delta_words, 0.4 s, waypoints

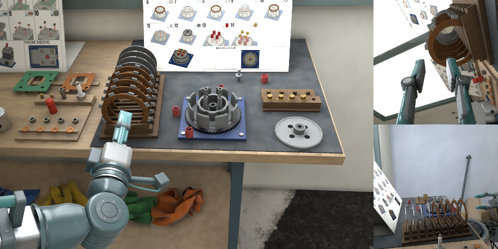R -157 477 543, 1 0 100, -38 92 0, 33. Base. Camera 581, -3 66 75, 100 5 0

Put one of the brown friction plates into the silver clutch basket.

R up 1 near 2 tipaway 0 B521500500
